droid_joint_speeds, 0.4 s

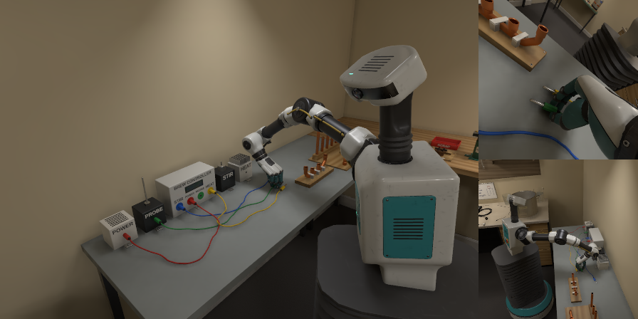R joints -54 128 58 -34 90 -4, 378 -517 15, -4 -4 -100, -91 42 1, 8, tips 15 32 125, 24 56 126, 7 55 125, -10 40 64, -21 40 57. Torso joints 227. Base. Camera 215 653 661, 25 -88 -40, -97 -25 -4

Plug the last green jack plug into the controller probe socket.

[0.43, -0.04, 0.36, -0.44, -0.07, 0.01, 1.00, 0.000, 0.000, 0.000, 0.001, -0.002, -0.002, 0.000, 0.000, 0.000, 0.000, 0.001, -0.007, 0.001, 0.000, -0.003, 0.000, 0.000, 0.000, 0.000]
